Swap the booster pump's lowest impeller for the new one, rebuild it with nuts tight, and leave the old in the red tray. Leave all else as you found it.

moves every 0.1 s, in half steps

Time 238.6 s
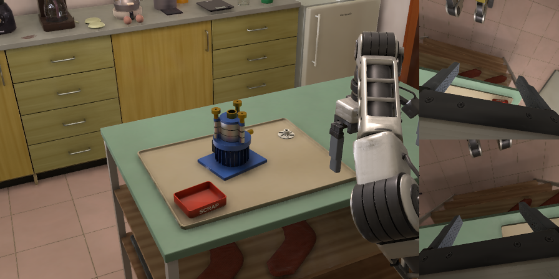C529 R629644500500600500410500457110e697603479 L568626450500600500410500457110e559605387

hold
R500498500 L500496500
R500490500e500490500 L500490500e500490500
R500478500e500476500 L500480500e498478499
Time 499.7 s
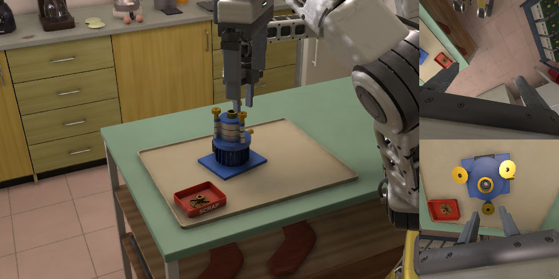C529 R520651563500600500573500568038e591597572 L512572422500600500463500407110e550552371

hold
R498512499
R496522498
R497528501
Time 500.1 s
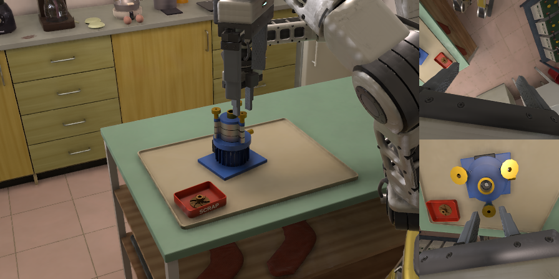C529 R519653563500600500573500568038e591597572 L512572422500600500463500407110e550552371

R499526502500494500500
R500516500500456500500
R500506500500416500500e500502500
R500502500500396500500
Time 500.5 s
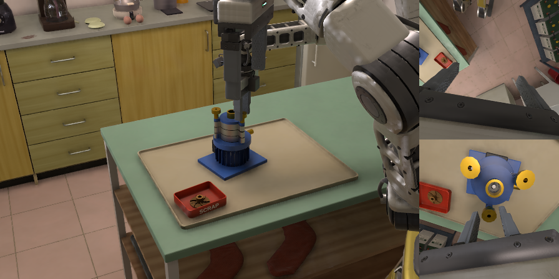C529 R519657563500600500540500592038e591599573 L512572422500600500463500407110e550552371

R500500500500394500500
R500500500500392500500
R500500500500398500500
R500500500500432500500
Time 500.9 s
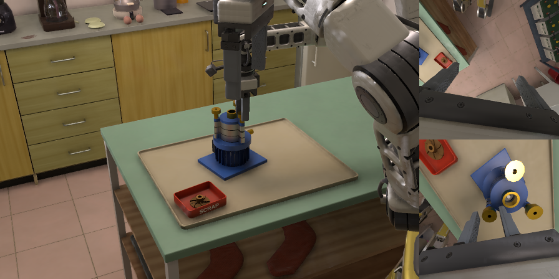C529 R519657563500600500467500595038e590601573 L512572422500600500463500407110e550552371

R500500500500468500500
R500500500500488500500
Re503492499
hold
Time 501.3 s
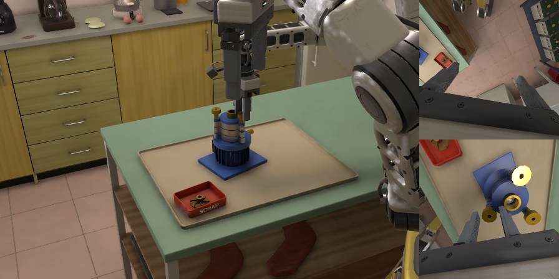C529 R519657563500600500459500591038e591600573 L512572422500600500463500407110e550552371

R500500500500500500472
R500500500
hold
hold
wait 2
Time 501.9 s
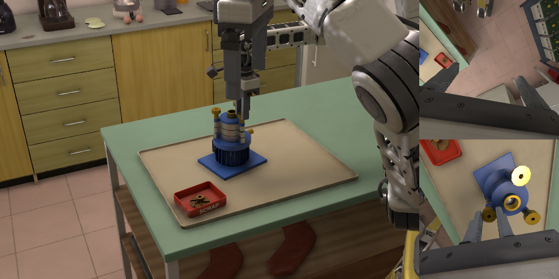C529 R519657563500600500459500591025e591600573 L512572422500600500463500407110e550552371

R501500498500540500500
R501500498500576500500
R500500500500578500500
R500500500499564502500
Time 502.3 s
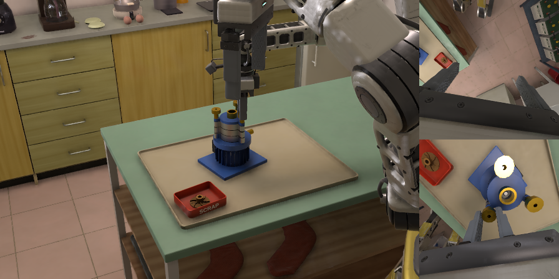C529 R519657563500600500492500600025e590600573 L512572422500600500463500407110e550552371

R500500500499556502500
R500500500500554500500
R500500500500554500500
R500500500500554500500
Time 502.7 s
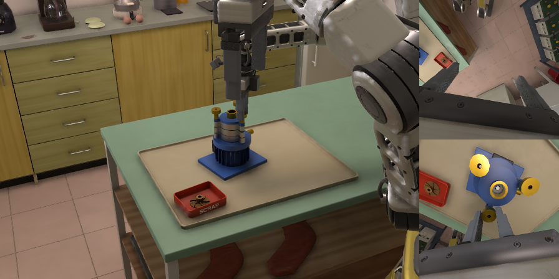C529 R519657563500600500538500592025e591600573 L512572422500600500463500407110e550552371

R500500500500554500500e501490498
R500500500500554500500
R500500500500554500500
R500500500500554500500
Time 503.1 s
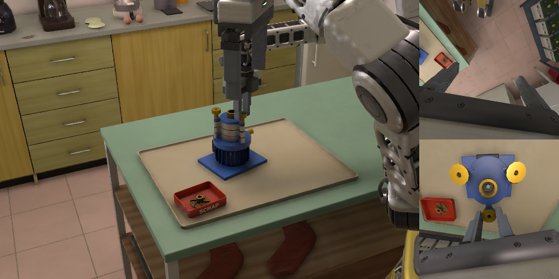C529 R519657563500600500567500574025e590598573 L512572422500600500463500407110e550552371

R500500500499554502500
R500500500499556502500
R500500500499556502500
R500500500499554502500
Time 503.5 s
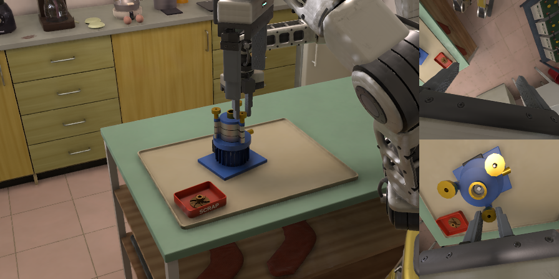C529 R519657563500600500592500538025e590598572 L512572422500600500463500407110e550552371

R500500500500542500500
R500500500500528500500
R500500500500522500500
R500500500500522500500
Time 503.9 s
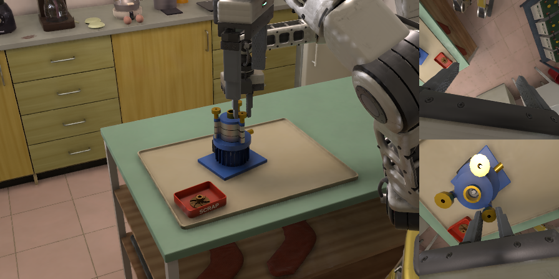C529 R519657563500600500598500518025e590598572 L512572422500600500463500407110e550552371

R500500500500522500500
R500500500500522500500
R500500500500522500500
R500500500500522500500
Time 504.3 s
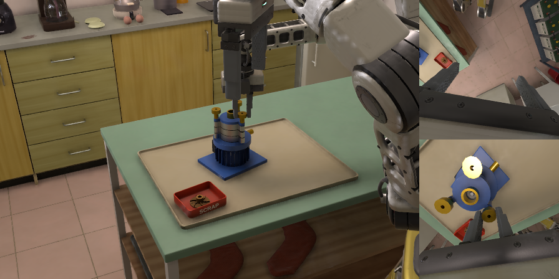C529 R519657563500600500600500503025e590598572 L512572422500600500463500407110e550552371

R500500500500522500500e501492498
R500500500500522500500
R500500500500522500500
R500500500500524500500
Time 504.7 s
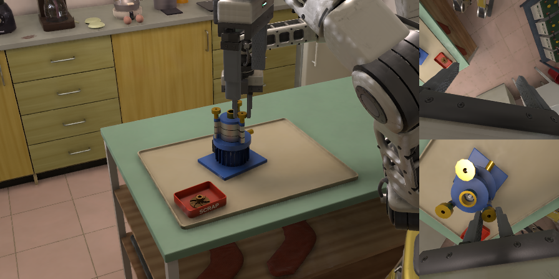C529 R519657563500600500600500490026e590597572 L512572422500600500463500407110e550552371

R500500500500538500500
R500500500500548500500
R500500500500540500500
R500500500500526500500
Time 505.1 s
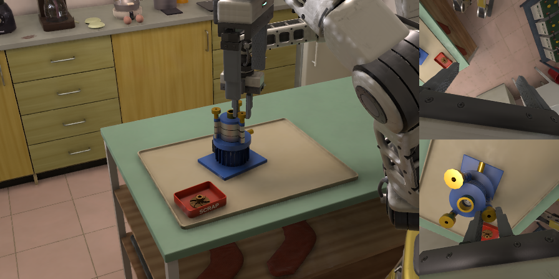C529 R519657563500600500594500466025e590597572 L512572422500600500463500407110e550552371

R500500500500520500500
R500500500500518500500
R500500500500516500500
R500500500500520500500
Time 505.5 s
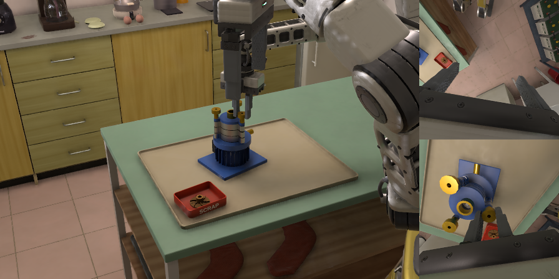C529 R519657563500600500587500451024e590596572 L512572422500600500463500407110e550552371

R500500500500534500500
R500500500500548500500
R500500500500488500500
hold
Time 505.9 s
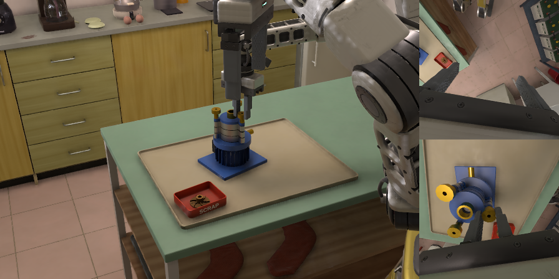C529 R519657563500600500581500441024e590596572 L512572422500600500463500407110e550552371

hold
hold
hold
R500500500500496500514
hold
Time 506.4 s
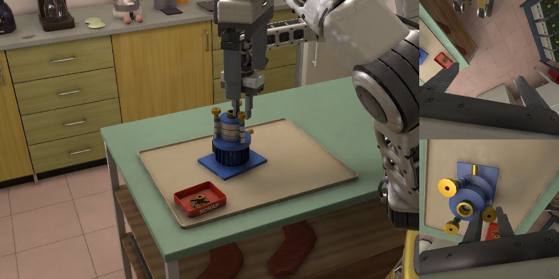C529 R519657563500600500584500446027e590597572 L512572422500600500463500407110e550552371

hold
hold
R500494500500494500500
R500480500500486500500
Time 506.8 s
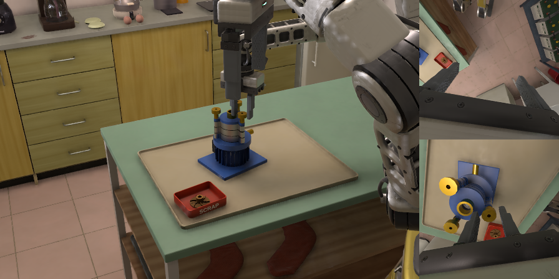C529 R519656563500600500586500450038e590597572 L512572422500600500463500407110e550552371

R500460500500478500500
R503440499500468500500
R512426500500462500500
R525426500500460500500
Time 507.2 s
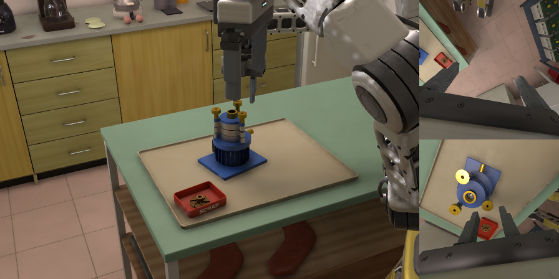C529 R521643563500600500596500472038e592593572 L512572422500600500463500407110e550552371

R535436499500464500500
R535456499500470500500
R525474500500478500500
R513488500
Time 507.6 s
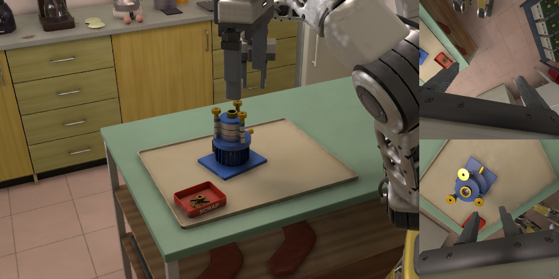C529 R527635563500600500600500491038e597591573 L512572422500600500463500407110e550552371

hold
hold
hold
hold
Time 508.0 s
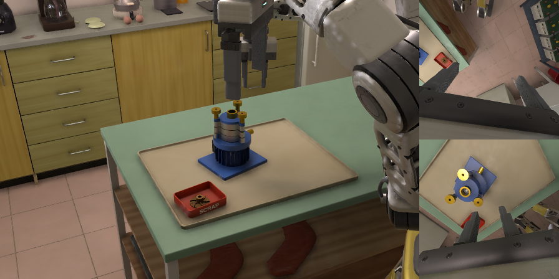C529 R527634563500600500600500492038e598591573 L512572422500600500463500407110e550552371

hold
hold
hold
hold
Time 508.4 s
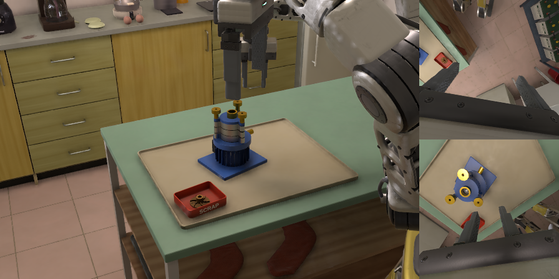C529 R527634563500600500600500491038e598591573 L512572422500600500463500407110e550552371

done
